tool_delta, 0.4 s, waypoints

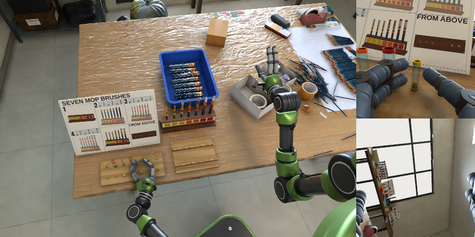R 392 752 763, -17 -26 95, 4 -97 -25, 126, tips 0 -75 146, 12 74 147, -12 74 147. L -145 1109 428, -33 0 94, 94 0 33, 18, tips 0 18 146, 12 -17 147, -12 -17 147. Base. Camera 1912, 3 85 52, 100 -3 0

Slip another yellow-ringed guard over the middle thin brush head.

R500500500500500500500t500500500i500500500m500500500 L496501508500500500501t500500500i500500500m500500500 B500500500
